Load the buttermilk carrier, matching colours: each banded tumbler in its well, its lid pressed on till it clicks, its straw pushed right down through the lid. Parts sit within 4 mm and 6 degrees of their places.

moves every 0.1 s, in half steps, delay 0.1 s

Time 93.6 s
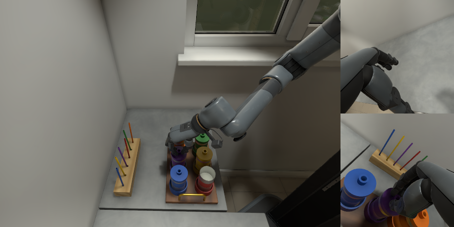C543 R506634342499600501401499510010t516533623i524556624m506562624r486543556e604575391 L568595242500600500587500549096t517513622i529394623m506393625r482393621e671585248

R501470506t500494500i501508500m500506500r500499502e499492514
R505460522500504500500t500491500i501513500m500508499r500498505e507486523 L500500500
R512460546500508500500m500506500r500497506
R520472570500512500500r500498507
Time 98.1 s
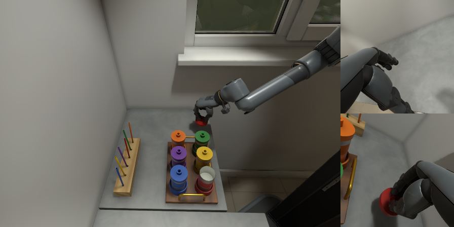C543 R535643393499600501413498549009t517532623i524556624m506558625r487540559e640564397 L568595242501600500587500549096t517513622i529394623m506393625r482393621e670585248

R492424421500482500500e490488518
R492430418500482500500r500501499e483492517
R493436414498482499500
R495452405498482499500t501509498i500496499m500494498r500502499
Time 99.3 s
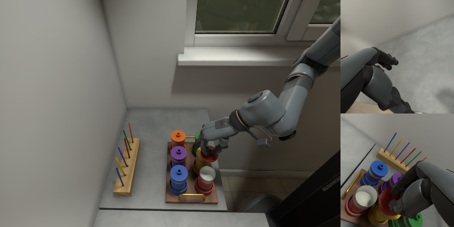C543 R531623332500600501401499515008t517532623i524556624m506557625r486543556e621575390 L568595242500600500587500549096t517513622i529394623m506393625r482393621e670585248

R496526458499496502500
R498514480499496502500t501510497i500496499m500494497
Rt501507498i500497500m500495498
Ri500497499
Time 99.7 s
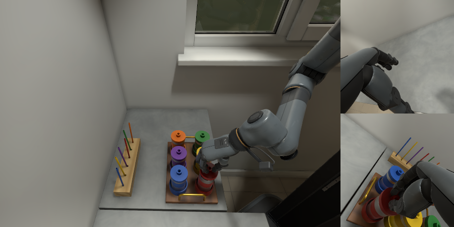C543 R530629322499600501401499510008t517532623i524556624m506557625r486543556e617578385 L568595242500600500587500549096t517513622i529394623m506393625r482393621e671585248

hold
R500502500t500508498
R498508499
R497514497500500503500
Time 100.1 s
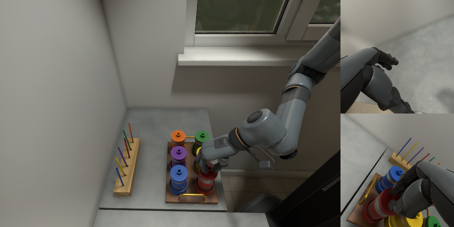C543 R530629322499600500400499510009t517531623i524556624m506557625r486543556e617578385 L568595242500600500587500549096t517513622i529394623m506393625r482393621e671585248

R498518499
R500520500
R502522501
R500524500
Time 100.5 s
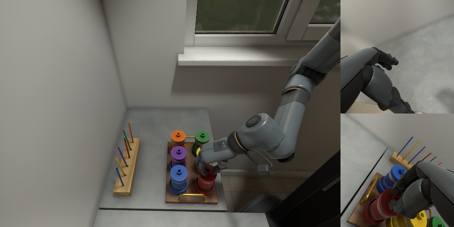C543 R529633322498600501400498510009t517531623i524556624m506557625r486543556e617578384 L568595242500600500587500549096t517513622i529394623m506393625r482393621e670585248

R500530500
R500536500t501510498i500496499
R500538500t502511497i500495498m500494497 L494502498
Rt502511497m500493497
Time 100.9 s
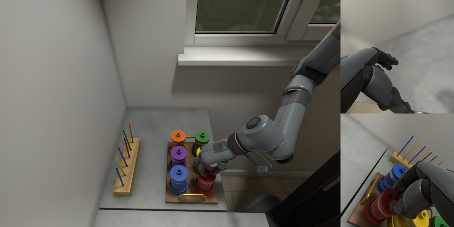C543 R529634322497600500401497510009t516532623i524556624m506558625r486543556e617579384 L569595242500600500587500549096t517513622i529394623m506393625r482393621e671585248

R500530500
R500520500e501500506
R500512500
R500504500
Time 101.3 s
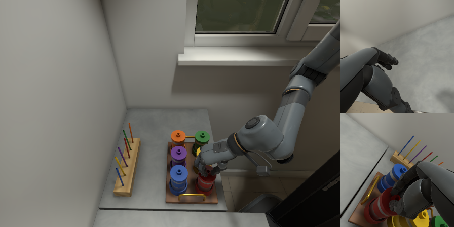C543 R529634321498600500400498510008t516532623i524556624m506558624r486543556e617579384 L569595242500600500587500549096t517513622i529394623m506393625r482393621e671585248

R502504501
hold
R502504501 L500500500
hold
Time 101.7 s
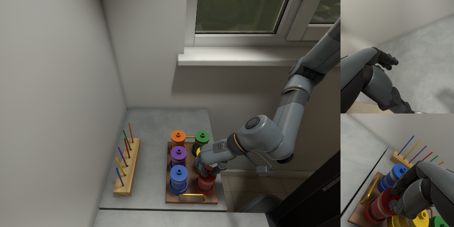C543 R529634322498600500400498510008t517532623i524556624m506557624r486543556e617579384 L568595242500600500587500549096t517513622i529394623m506393625r482393621e670586248

Rt501509498i500496499m500495498
R499502502t500503499i500499499m500498499
Rt500499500i500501500m500501500
R500500500t500499500i500501500m500501500
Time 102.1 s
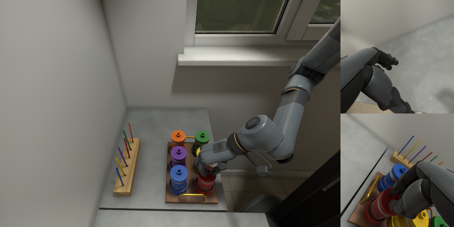C543 R529634322498600500400498510009t517532623i524556624m506558625r486543556e617579384 L568595242500600500587500549096t517513622i529394623m506393625r482393621e670585248

R501496498t500498500i500502500m500502500
R501482498t500497500i500502500m500502500
R496466499t500494500i501508500m500507500r500499502
R479454501499498502500i501509500m500509499r500498505
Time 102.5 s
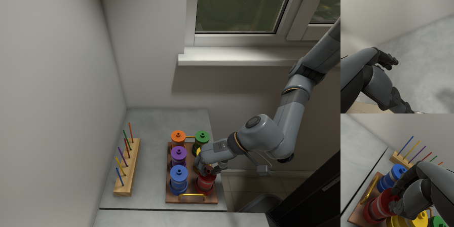C543 R529632322498600500400498510013t517529623i525558624m506560625r486543556e617578384 L568595242501600500587500549096t517513622i529394623m506393625r482393621e670585248

R456450500499494502500t500497501i501508501m500507500r500497506
R429456502502490501500t500500501m500503500r500498507
R410468499502488501500r500499505e424500498
R402478500499486502500r500500504
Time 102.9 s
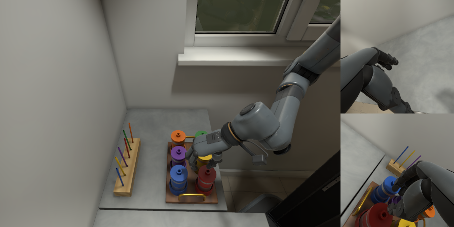C543 R520622322497600500400497505027t516525624i525568625m506568625r487540562e610579384 L568595242500600500587500549096t517513622i529394623m506393625r482393621e670585248

R399484500499486502500
R401488502500486503500
R399488503500484503500r500500501
R399490503500484503500
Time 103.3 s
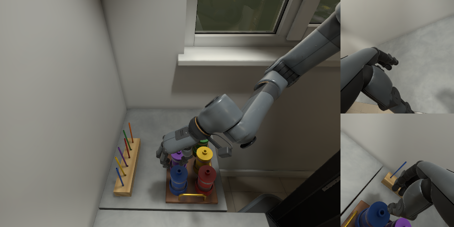C543 R499619322496600500400496495026t517525624i525568625m506568625r487540566e593577382 L568595242500600500587500549096t517513622i529394623m506393625r482393621e671585248

R399494503500486503500
R402502500500486503500
R402508497499486504500
R406514495499488504500
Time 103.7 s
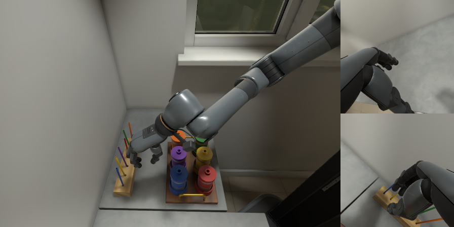C543 R477618322495600500401495484026t517525624i525568625m506568625r487540567e577573378 L568595242500600500587500549096t517513622i529394623m506393625r482393621e671585248

R417518494500490503500
R438514496
R460510498499496502500
R483508499
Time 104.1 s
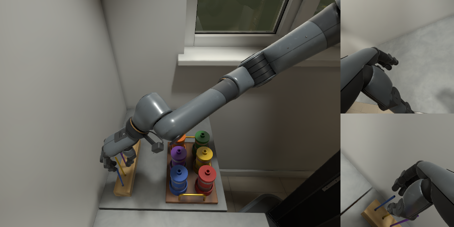C543 R459621321494600499403494477026t517525624i525568625m506568625r487540567e564568370 L568595242500600500587500549096t517513622i529394623m506393625r482393621e671585248

hold
R500500500
R500500500
R500502500t500504500i500497500m500497500
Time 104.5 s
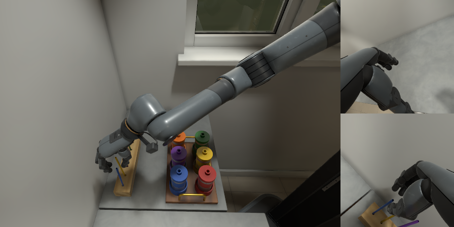C543 R456621321494600498403493476026t517525624i525568625m506568625r487540567e562567369 L568595242500600500587500549096t517513622i529394623m506393625r482393621e671585248

R500514500502500501500t500506500i499494500m500495500
R499526502t500506500m500495500
R499536502t500506500i499494500m500495500
R496540502t500506500i499494500m500495500
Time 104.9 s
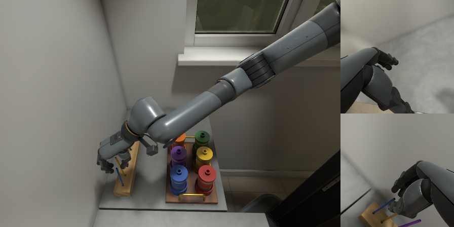C543 R456624321493600499403493475017t517530624i525563625m506564625r487540567e562567368 L568595242500600500587500549096t517513622i529394623m506393625r482393621e670585248

R496536502t500505500i499494500m500495500
R499528502t500506500i499494500m500495500
R502516501t500506500i499494500m500495500
R500504500t500506500i500495500m500495500
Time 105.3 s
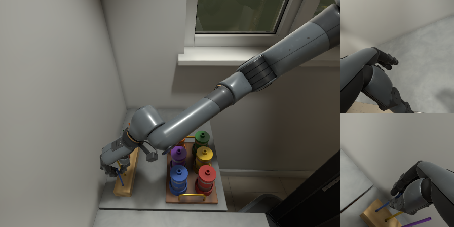C543 R455632322493600499403493475004t517536624i524557625m506558625r487540567e562568365 L568595242500600500587500549096t517513622i529394623m506393625r482393621e670585248

Rm500495500
Rt500504499i500497499m500499499r500500499
Rr500500498
Rr500500497
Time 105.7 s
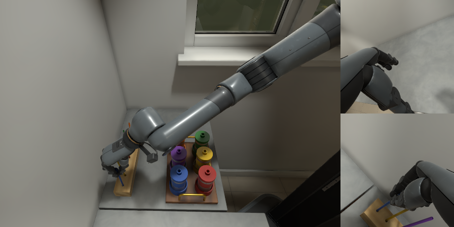C543 R455633322493600499403493475000t517540624i524552625m506554625r487540567e562568364 L568595242500600500587500549096t517513622i529394623m506393625r482393621e671585248

hold
hold
R500484503
R498468506e495492519
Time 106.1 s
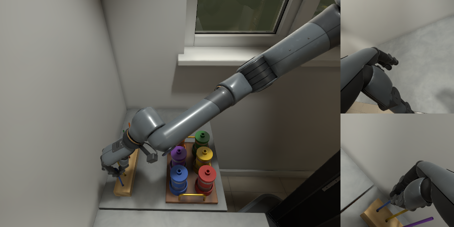C543 R455633321493600499403493475000t517542624i524551625m506556625r487540564e562568364 L568595242501600500587500549096t517513622i529394623m506393625r482393621e671585248

R496456505
R500450503
R513450500
R526454500 L500500500
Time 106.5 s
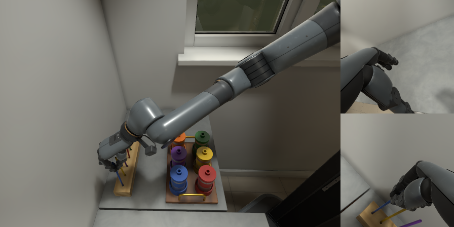C543 R455624322493600499403493476000t517542624i524551625m506556625r487540564e561566369 L568595242501600500587500549096t517513622i529394623m506393625r482393621e671585248

R546450501
R566442502
R581438502
R587440501
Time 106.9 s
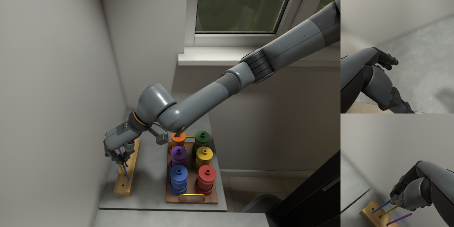C543 R464613322493600499403493476000t517542624i524551625m506556625r487540564e567568377 L568595242501600500587500549096t517513622i529394623m506393625r482393621e670585248

R588442500
R588444497
R588444497e539498537
R587448498500500497500e536496535
